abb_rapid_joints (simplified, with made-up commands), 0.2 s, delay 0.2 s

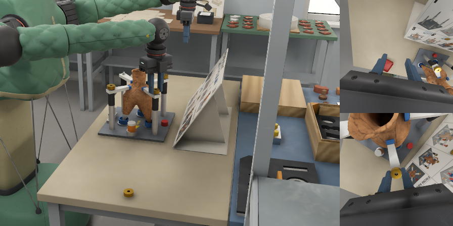R joints 112 52 -105 110 102 -88 -89, 734 -260 192, 0 0 -100, 58 82 0, 27. L joints 102 40 -83 105 102 -101 -104, 733 128 283, 0 0 -100, 16 -99 0, 50. Torso joints 526. Camera 1192 -1593 752, -26 87 -42, 95 30 3
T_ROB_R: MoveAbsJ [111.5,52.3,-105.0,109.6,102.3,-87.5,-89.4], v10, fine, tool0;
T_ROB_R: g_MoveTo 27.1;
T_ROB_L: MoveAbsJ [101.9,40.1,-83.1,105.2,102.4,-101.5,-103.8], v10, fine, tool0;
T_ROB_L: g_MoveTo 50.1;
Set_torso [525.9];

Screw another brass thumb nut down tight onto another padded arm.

T_ROB_R: MoveAbsJ [114.0,51.8,-108.2,109.6,103.5,-86.0,-37.5], v80, fine, tool0;
T_ROB_R: g_MoveTo 0.1;
